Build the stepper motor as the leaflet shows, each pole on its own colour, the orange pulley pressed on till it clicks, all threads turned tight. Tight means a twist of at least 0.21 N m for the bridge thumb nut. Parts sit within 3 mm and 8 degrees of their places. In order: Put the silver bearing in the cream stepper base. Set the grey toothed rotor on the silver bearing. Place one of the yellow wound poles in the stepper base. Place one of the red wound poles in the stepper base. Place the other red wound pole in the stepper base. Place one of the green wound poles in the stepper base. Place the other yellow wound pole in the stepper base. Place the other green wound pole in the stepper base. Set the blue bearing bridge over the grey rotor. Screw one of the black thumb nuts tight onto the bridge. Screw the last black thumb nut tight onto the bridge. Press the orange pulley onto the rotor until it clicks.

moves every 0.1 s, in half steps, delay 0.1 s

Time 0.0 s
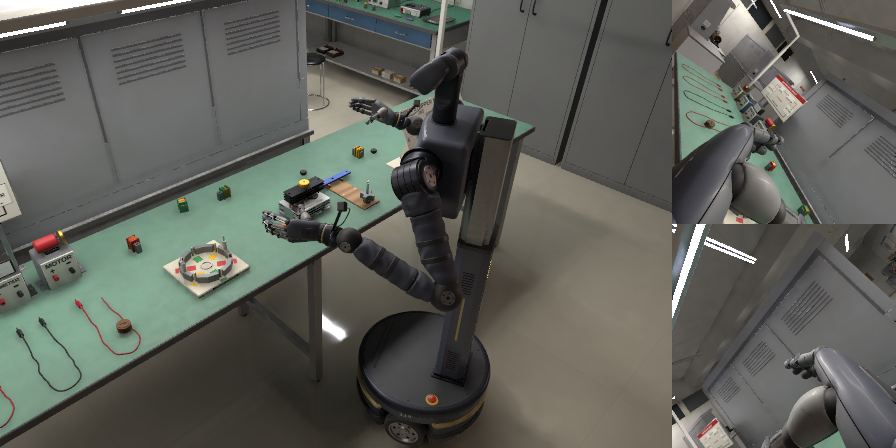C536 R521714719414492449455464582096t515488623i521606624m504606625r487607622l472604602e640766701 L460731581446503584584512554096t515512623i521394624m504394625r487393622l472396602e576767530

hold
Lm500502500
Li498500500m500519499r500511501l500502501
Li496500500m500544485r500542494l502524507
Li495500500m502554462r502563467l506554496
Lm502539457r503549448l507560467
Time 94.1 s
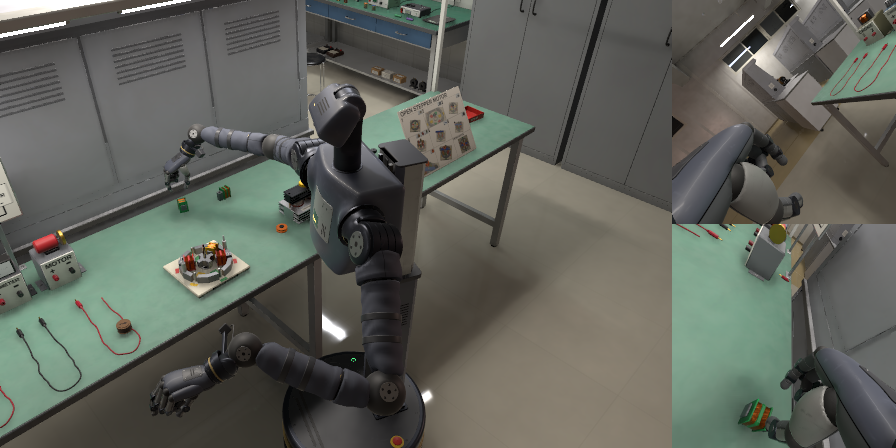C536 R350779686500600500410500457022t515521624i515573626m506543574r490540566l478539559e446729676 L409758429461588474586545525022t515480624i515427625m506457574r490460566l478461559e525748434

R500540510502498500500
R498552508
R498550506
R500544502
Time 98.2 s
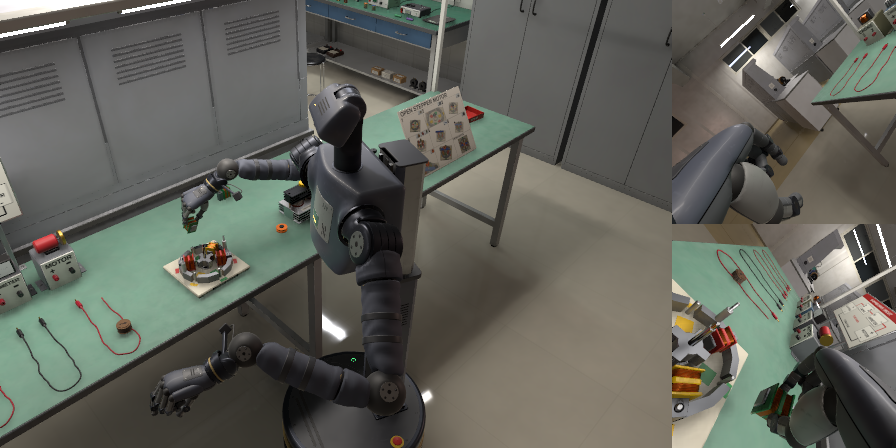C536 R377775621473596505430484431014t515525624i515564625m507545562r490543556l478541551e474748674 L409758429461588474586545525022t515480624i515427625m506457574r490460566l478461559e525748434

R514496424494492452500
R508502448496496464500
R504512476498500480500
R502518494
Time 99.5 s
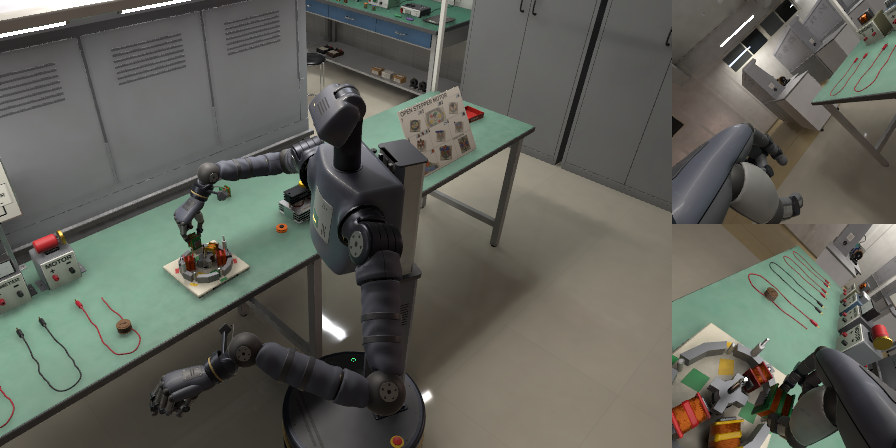C536 R381780609499600500430500428014t515525624i515564625m507545562r490543556l478541551e460743674 L409758429461588474586545525022t515480624i515427625m506457574r490460566l478461559e525748434

R500514500
R500514500
R500516500
R500520500
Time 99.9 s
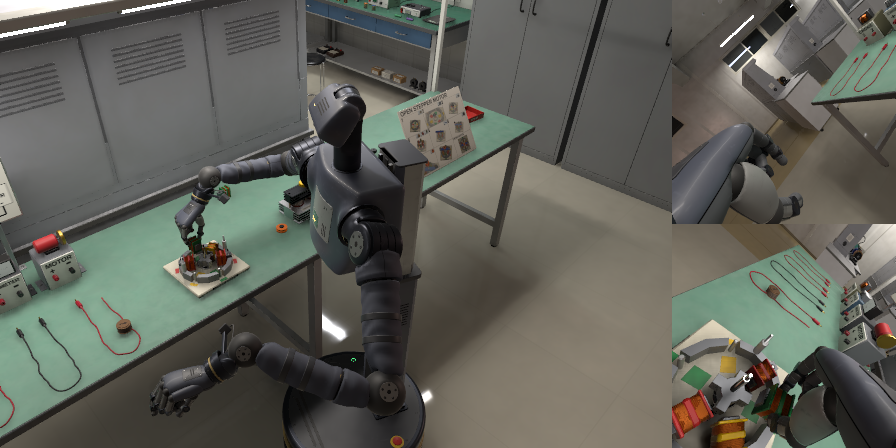C536 R380783609499600500430500428014t515525624i515564625m507545562r490543556l478541551e460744673 L409758429461588474586545525022t515480624i515427625m506457574r490460566l478461559e525748434

R502522500
R502522500
R500522500
R500520498e506516490
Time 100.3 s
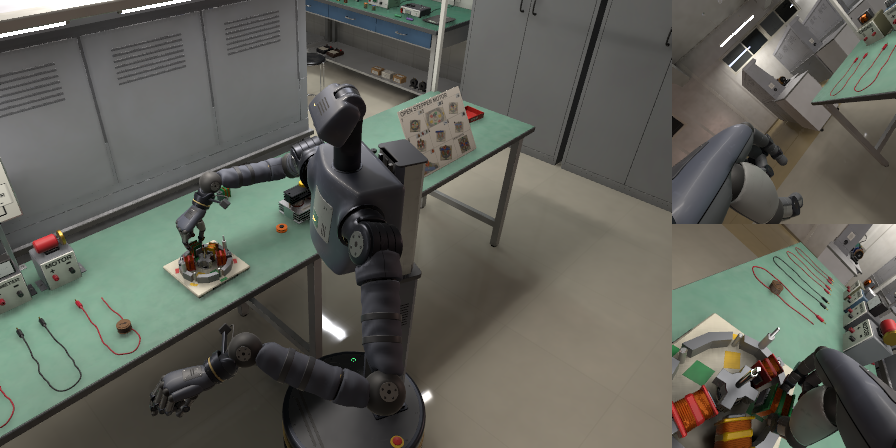C536 R380788609499600500430500428014t515525624i515564625m507545562r490543556l478541551e461746673 L409758429461588474586545525022t515480624i515427625m506457574r490460566l478461559e525748434

R500516498e506514492
R500508500
hold
hold
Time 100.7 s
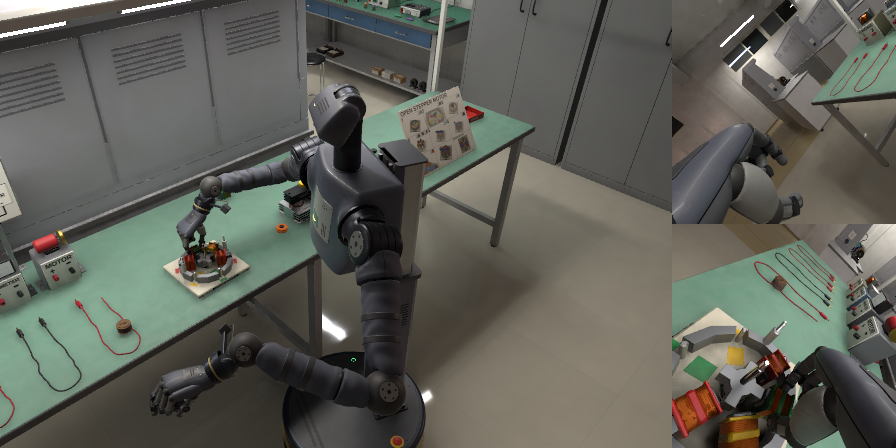C536 R380792609499600500430500428015t515525624i515564625m507545562r490543556l478541551e462748671 L409758429461588474586545525022t515480624i515427625m506457574r490460566l478461559e525748434

Rt503532488i506470487
Rt501511497i502489497
Rt500499500i500501500
R500496500t500498500i500502500
Rt500497500i500503500
R500496500t500497500i500503500
R502492500t500496500i500505500m500499505r500498504l500500503
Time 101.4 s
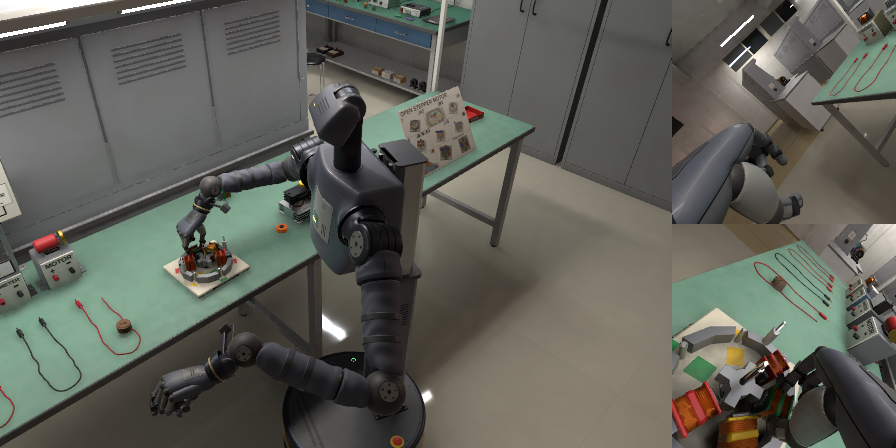C536 R380791609499600500430500428020t515522624i515568625m507545562r490543556l478541551e462748671 L409758429461588474586545525022t515480624i515427625m506457574r490460566l478461559e525748434

R502488500t500498500m500498507l500499503
R500474500t501500500m500499508r500498506l501498506
R500460500m499500506
R500452500t500501500m499500504r500500504l500500503
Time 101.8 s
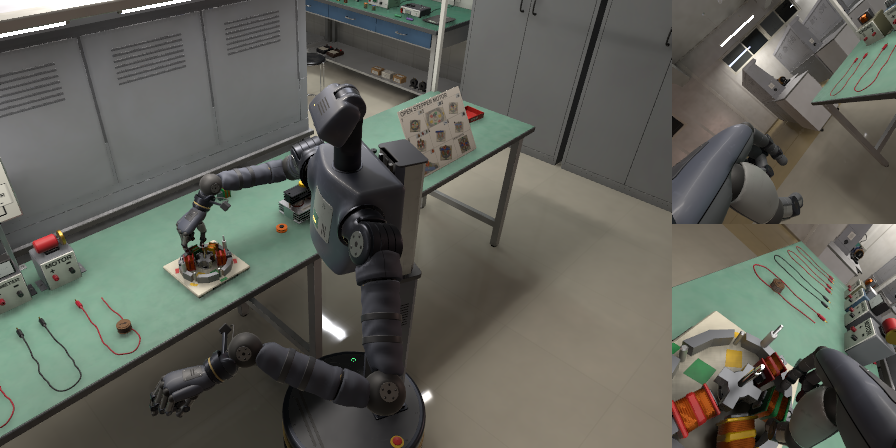C536 R380787609499600500430500428023t515520624i515572625m507543570r490541561l479540556e461746673 L409758429461588474586545525022t515480624i515427625m506457574r490460566l478461559e525748434

R498450502500500502500t500501500m500500502r500500502l500500502
R486446506504504508500m500500502r500500502
R472438512508510514500r500500502
R462426518510516520500l501500501
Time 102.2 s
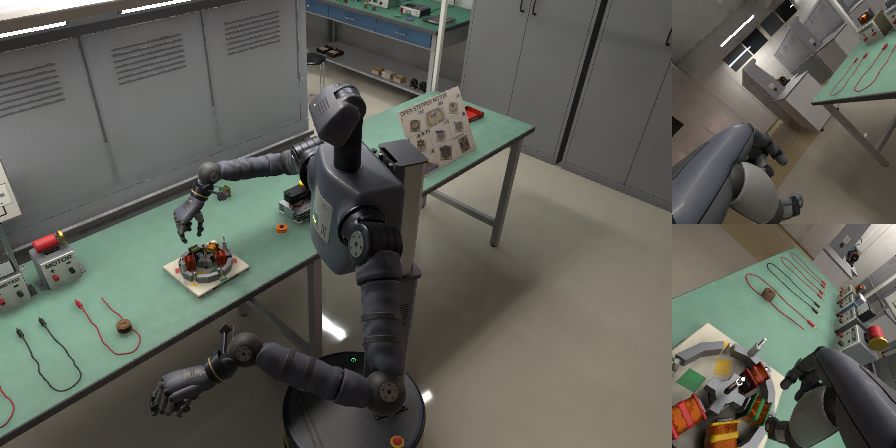C536 R378775610495600503429498430022t515520624i515573626m506543574r490541565l478539559e458742674 L409758429461588474586545525022t515480624i515427625m506457574r490460566l478461559e525748434

R456414520508522524500
R458408518504528526500
R462406518500530526500
R466404516494534528500
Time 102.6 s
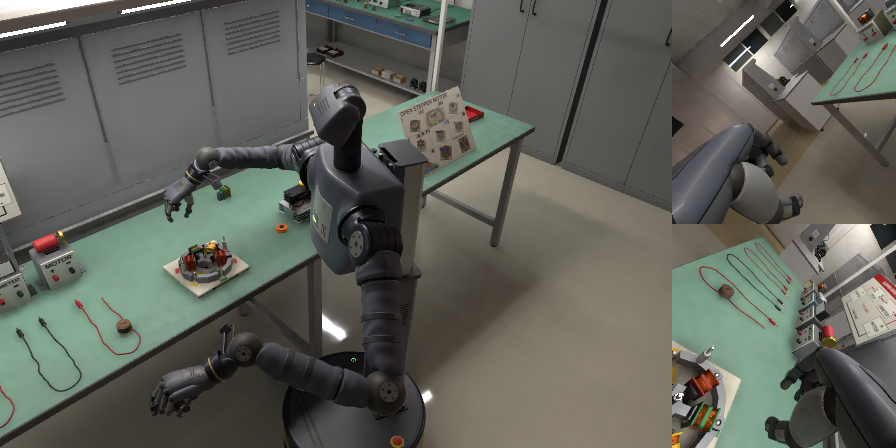C536 R368756615478597510418487444022t515521624i515573626m506543574r490541566l479539559e453738675 L409758429461588474586545525022t515480624i515427625m506457574r490460566l478461559e525748434

R470404514488536528500
R476408512484534526500
R482414510480532522500
R488430508480524518500
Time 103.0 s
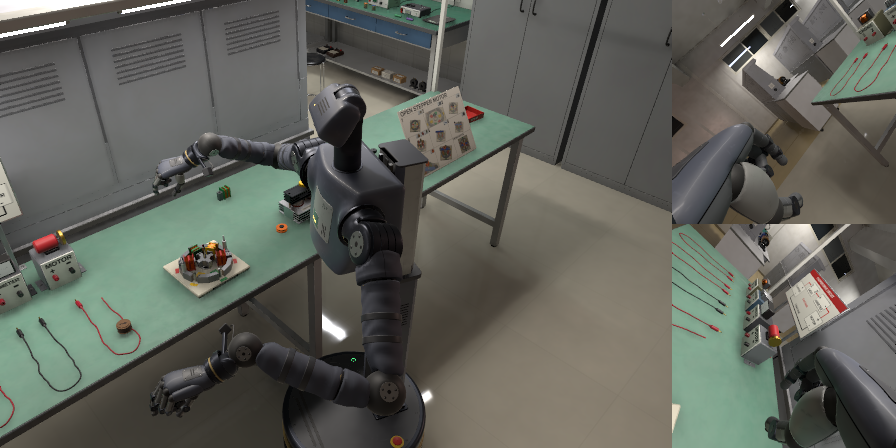C536 R362737618463593509412469465022t515521624i515573626m506543574r490541566l479539559e450738673 L409758429461588474586545525022t515480624i515427625m506457574r490460566l478461559e525748434

R494450506484518514500
R498474502492510508500
R500492500
hold
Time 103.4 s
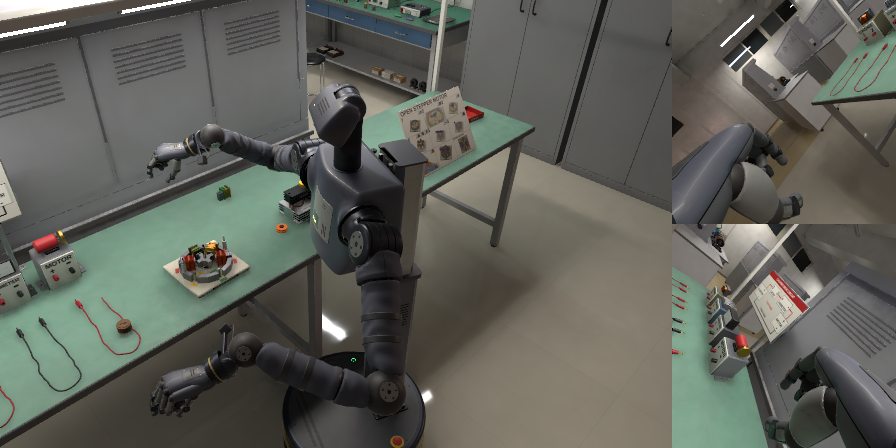C536 R360726619455589504412456483022t515521624i515573626m506543574r490541566l479539559e447738672 L409758429461588474586545525022t515480624i515427625m506457574r490460566l478461559e525748434

hold
B498500499
B494500497
B487500493
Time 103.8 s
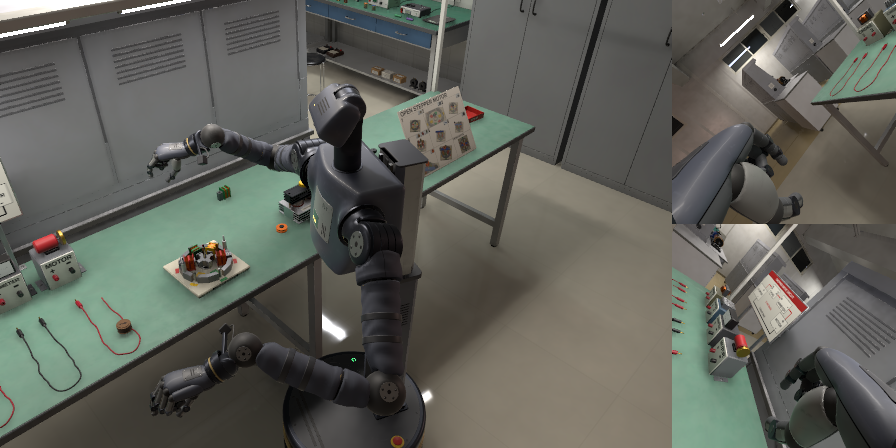C536 R361726619455589505412456483022t515521624i515573626m506543574r490541566l479539559e448738672 L409758429461588475586545525022t515480624i515427625m506457574r490460566l478461559e526748435

B480500488
B474500484
B467501480
R502498502 B461501476
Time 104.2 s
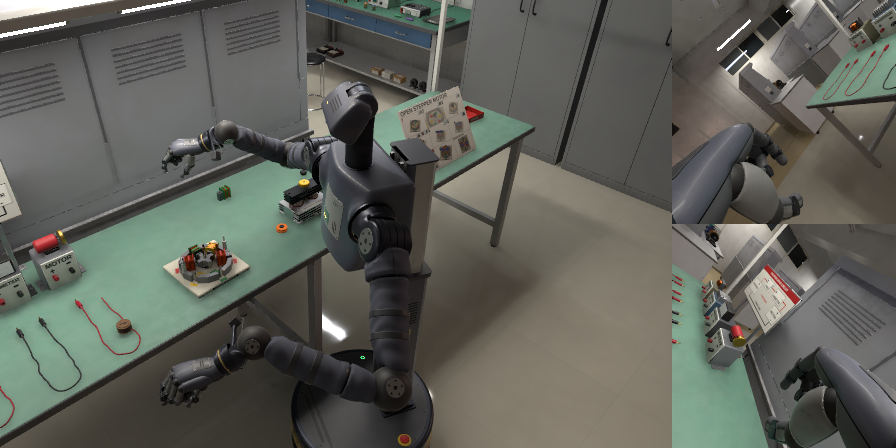C536 R374726630455589507411456487022t515521624i515573626m506543574r490541566l479539559e464738679 L414758438460588476587545521022t515480624i515427625m506457574r490460566l478461559e531748438

L502498502 B456501475
B451501473
B445502469
B441502466
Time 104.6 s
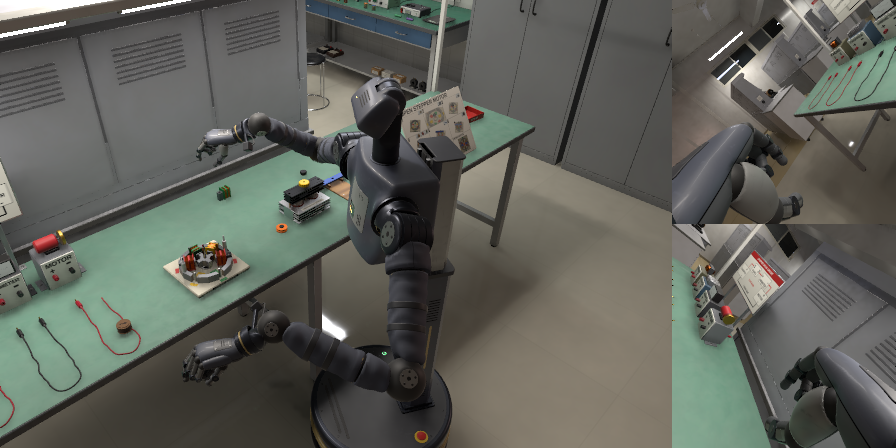C536 R397726647456589510410456493022t515521624i515573626m506543574r490541566l479539559e485738688 L422758452458588479588545515022t515480624i515427625m506457574r490460566l478461559e537748443

R504498502 L502498502 B438502465
B435502464
B432503462
B430503461
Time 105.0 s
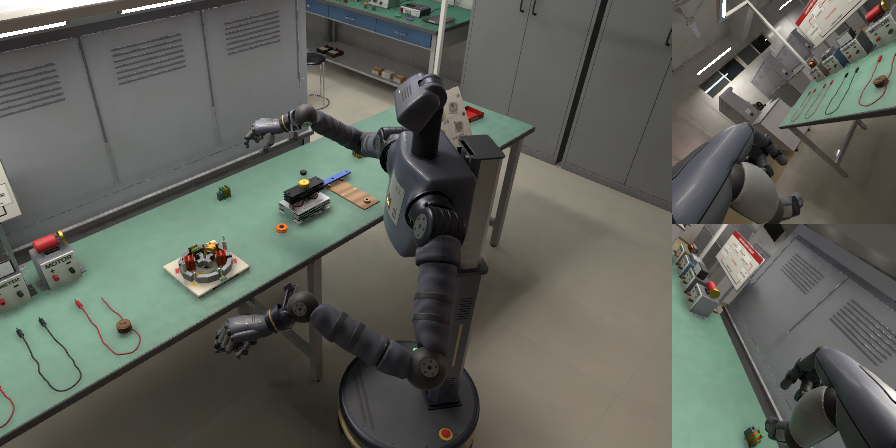C536 R434726669457589515410456503022t515521624i515573626m506543574r490541566l479539559e525738699 L437758473456588484589545505022t515480624i515427625m506457574r490460566l478461559e550748451

B429503461
B429503461
B429503460
B429503460
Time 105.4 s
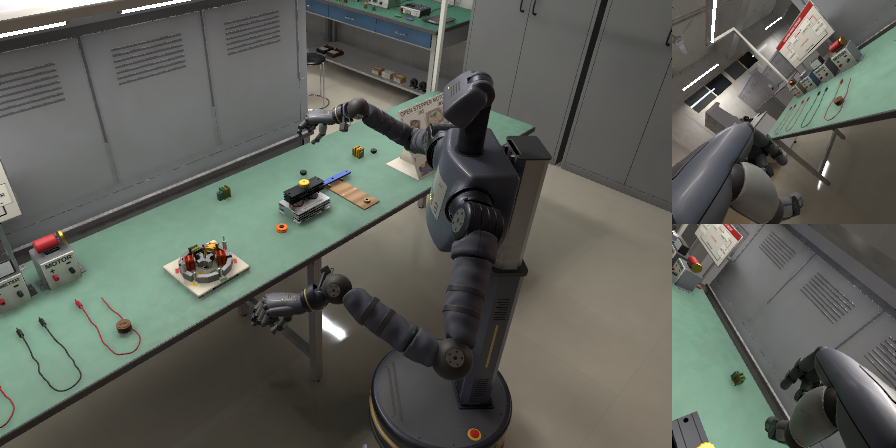C536 R484726691460589521412456516022t515521624i515573626m506543574r490541566l479539559e585738708 L459758496454588490589545492022t515480624i515427625m506457574r490460566l478461559e570748459

B431503461
B433503463
B435502465
B439502467
